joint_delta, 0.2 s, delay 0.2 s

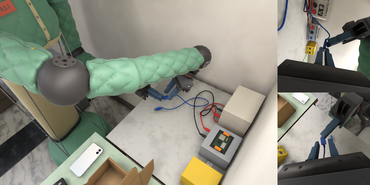R joints 82 -1 -109 68 103 -100 24, 722 154 151, -39 -39 -83, -71 71 0, 29. L joints -12 4 -11 116 -7 -14 -82, 690 135 133, 99 -17 0, 0 0 100, 8. Torso joints 837. Base. Camera 953 -365 810, -40 53 -75, 85 52 -9

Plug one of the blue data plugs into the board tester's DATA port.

R499504490508502510503500 L500500500500500501500492 B500500500
